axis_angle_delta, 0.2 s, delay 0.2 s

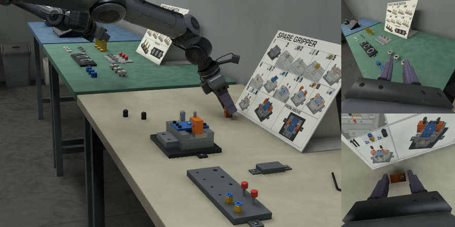R 771 -126 36, 50 -8 -87, -16 -99 0, 52. L 496 477 190, 57 72 -38, 66 -69 -32, 29. Base. Camera 91 -1489 455, 32 90 -28, 94 -33 2

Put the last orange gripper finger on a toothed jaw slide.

right position: 0.0 0.0 0.0; gripper: 2.8
